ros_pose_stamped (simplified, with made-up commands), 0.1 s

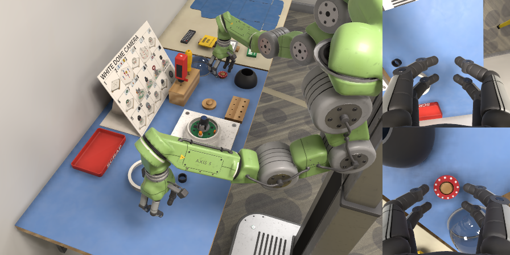R 478 -526 25, 0 1 -100, 60 80 1, 58, tips 18 -37 147, 18 38 146, -18 37 147, -18 -37 146. L 435 325 169, 0 0 -100, 26 97 0, 27, tips 19 22 147, 18 -22 146, -18 -21 146, -18 22 147. Base. Camera 195 798 1042, 21 -66 -72, -95 -32 2
right_pose: {position: {x: 0.4784, y: -0.5255, z: 0.0253}, orientation: {x: -0.316, y: -0.949, z: -0.004, w: 0.002}}
right_gripper: {position: 0.0585}
right_thumb: {thumb_x: 0.0184, thumb_y: -0.0369, thumb_z: 0.1468}
right_index: {index_x: 0.0184, index_y: 0.0375, index_z: 0.1465}
right_middle: {middle_x: -0.0184, middle_y: 0.0368, middle_z: 0.1468}
right_ring: {ring_x: -0.0184, ring_y: -0.0367, ring_z: 0.1464}
left_pose: {position: {x: 0.4346, y: 0.3247, z: 0.1694}, orientation: {x: 0.131, y: 0.991, z: -0.001, w: 0.001}}
left_gripper: {position: 0.0274}
left_thumb: {thumb_x: 0.0187, thumb_y: 0.0217, thumb_z: 0.1467}
left_index: {index_x: 0.0184, index_y: -0.0217, index_z: 0.1463}
left_middle: {middle_x: -0.0184, middle_y: -0.0211, middle_z: 0.1463}
left_ring: {ring_x: -0.0184, ring_y: 0.0216, ring_z: 0.1466}
base: {forward: 0.0000, left: 0.0000, turn_left: 0.000}

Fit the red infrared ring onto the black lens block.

right_pose: {position: {x: 0.4786, y: -0.5254, z: 0.0202}, orientation: {x: -0.316, y: -0.949, z: -0.003, w: 0.000}}
right_thumb: {thumb_x: 0.0186, thumb_y: -0.0369, thumb_z: 0.1469}
right_index: {index_x: 0.0184, index_y: 0.0375, index_z: 0.1466}
right_middle: {middle_x: -0.0184, middle_y: 0.0369, middle_z: 0.1465}
right_ring: {ring_x: -0.0184, ring_y: -0.0360, ring_z: 0.1467}
left_pose: {position: {x: 0.4345, y: 0.3248, z: 0.1694}, orientation: {x: 0.131, y: 0.991, z: -0.001, w: 0.000}}
left_gripper: {position: 0.0275}
left_thumb: {thumb_x: 0.0187, thumb_y: 0.0225, thumb_z: 0.1464}
left_index: {index_x: 0.0184, index_y: -0.0216, index_z: 0.1463}
left_middle: {middle_x: -0.0184, middle_y: -0.0207, middle_z: 0.1464}
left_ring: {ring_x: -0.0184, ring_y: 0.0214, ring_z: 0.1466}
base: {forward: 0.0001, left: -0.0002, turn_left: 0.000}
